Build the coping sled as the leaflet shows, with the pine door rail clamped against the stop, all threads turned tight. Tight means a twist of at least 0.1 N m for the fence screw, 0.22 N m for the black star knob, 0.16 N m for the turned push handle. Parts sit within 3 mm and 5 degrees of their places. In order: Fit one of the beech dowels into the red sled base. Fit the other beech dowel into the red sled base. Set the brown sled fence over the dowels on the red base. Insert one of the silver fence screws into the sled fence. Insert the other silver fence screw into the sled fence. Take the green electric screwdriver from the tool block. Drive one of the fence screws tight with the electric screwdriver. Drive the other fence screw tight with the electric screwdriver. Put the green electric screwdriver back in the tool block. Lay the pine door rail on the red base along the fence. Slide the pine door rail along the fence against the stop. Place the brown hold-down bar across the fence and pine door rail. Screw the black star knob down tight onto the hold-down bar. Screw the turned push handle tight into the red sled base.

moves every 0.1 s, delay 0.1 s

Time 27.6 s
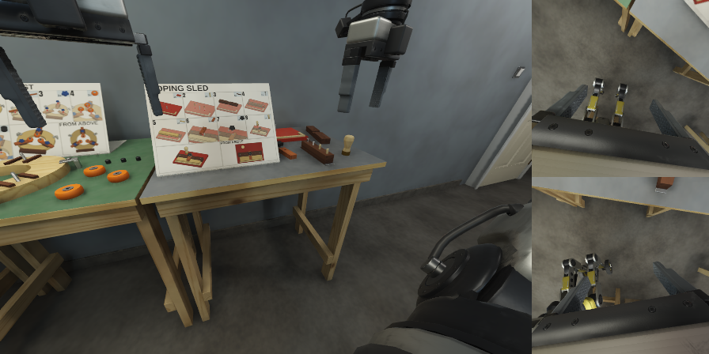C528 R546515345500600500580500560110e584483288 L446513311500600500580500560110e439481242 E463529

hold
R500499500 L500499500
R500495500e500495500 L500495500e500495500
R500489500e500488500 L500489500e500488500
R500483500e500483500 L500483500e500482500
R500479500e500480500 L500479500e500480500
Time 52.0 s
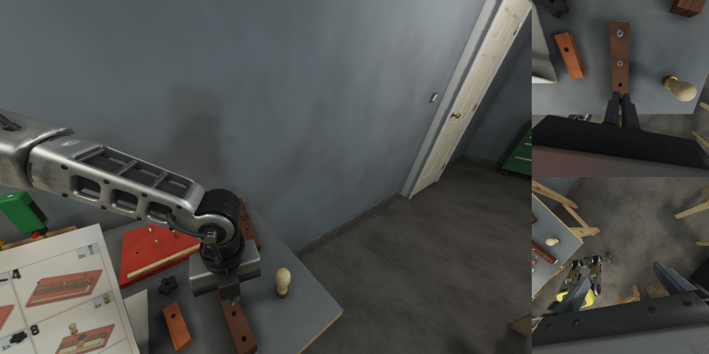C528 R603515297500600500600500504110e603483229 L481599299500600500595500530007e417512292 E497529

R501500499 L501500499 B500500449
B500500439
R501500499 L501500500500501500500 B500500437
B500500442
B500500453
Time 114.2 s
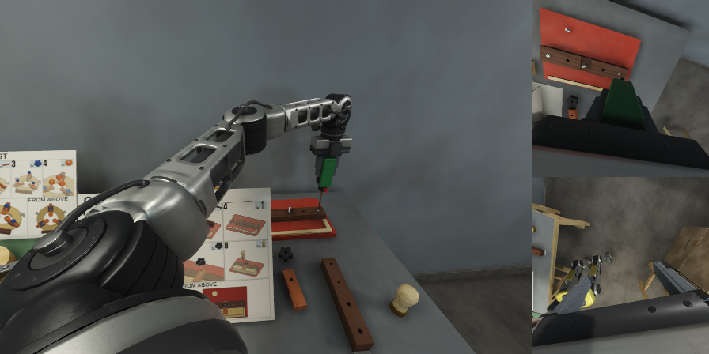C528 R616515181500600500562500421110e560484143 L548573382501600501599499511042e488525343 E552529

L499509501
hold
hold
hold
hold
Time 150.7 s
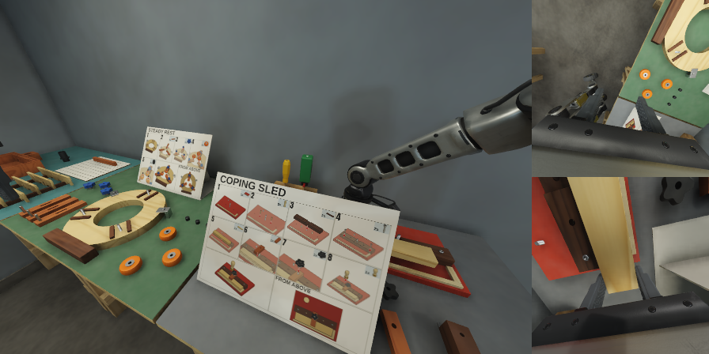C528 R560609348500600500462500408049e587506301 L391545302500600500522500597058e378509234 E483529

R500505500
R500510500500501500500
R500511501
R500509502
R501507502
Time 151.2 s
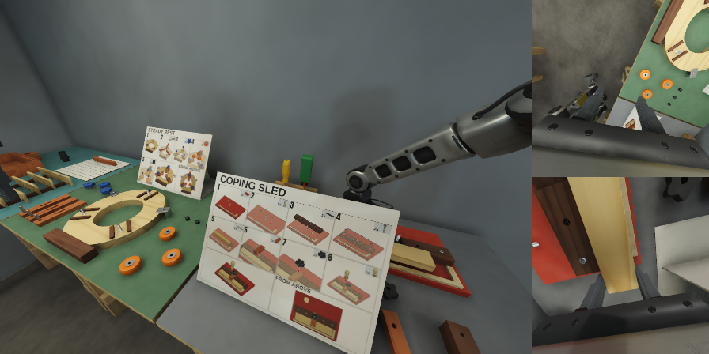C528 R560613349500600500461500408049e587508303 L391545302500600500522500597058e378509234 E483529

R501506501
R500503501
hold
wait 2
R500500500
R500502500499500499500
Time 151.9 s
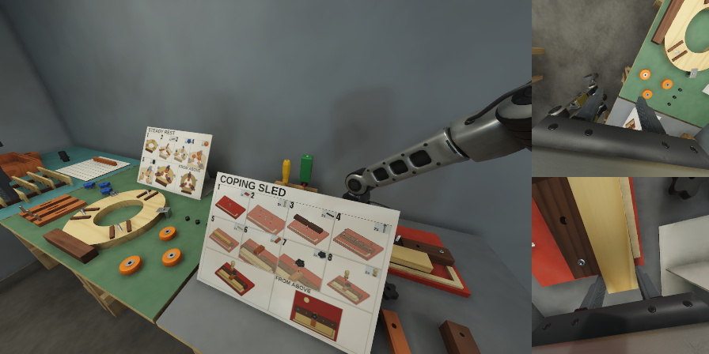C528 R560615349500600500461500408049e586510304 L391545302500600500522500597058e378509234 E483529

R500504499
R500504500
R500504500
R500504500
hold
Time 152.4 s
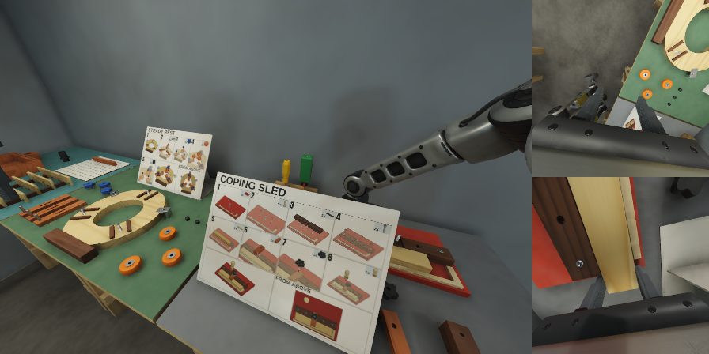C528 R560617349500600500461500408049e585511305 L391545302500600500522500597058e378509234 E483529

R501501500
hold
hold
R500500500500500500511
hold
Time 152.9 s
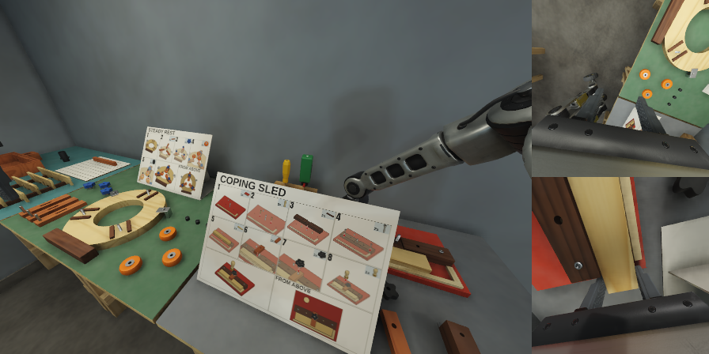C528 R560617349500600500461500408050e585511305 L391545302500600500522500597058e378509234 E483529

hold
hold
R498500500
R491500502
R484499506
R480499508
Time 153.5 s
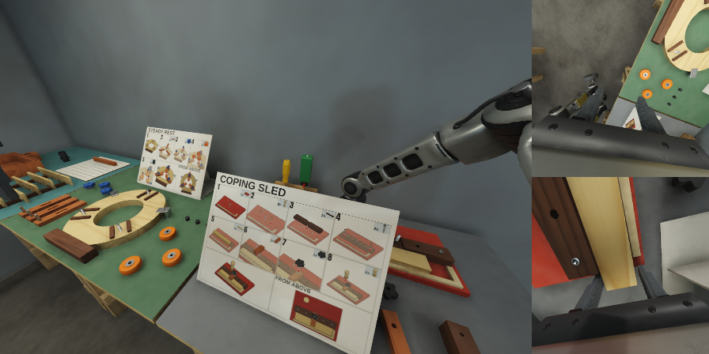C528 R558617350500600500461500408060e584511306 L391545302500600500522500597058e378509234 E483529

R481500507
R488500504
hold
hold
R500500500500500500460
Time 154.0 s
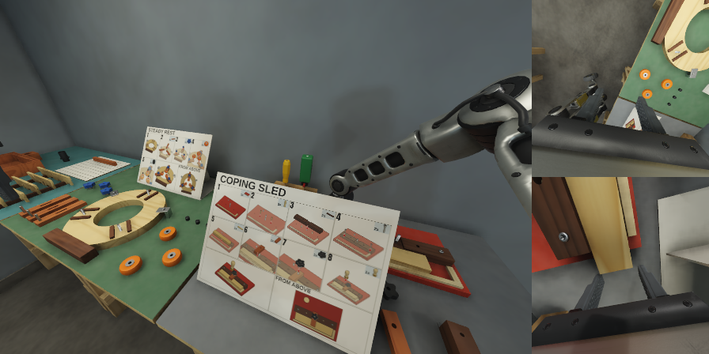C528 R552617352500600500461500408060e579512309 L391545302500600500522500597058e378509234 E483529

R500500500500500500460
R500500500500500500467
hold
hold
hold
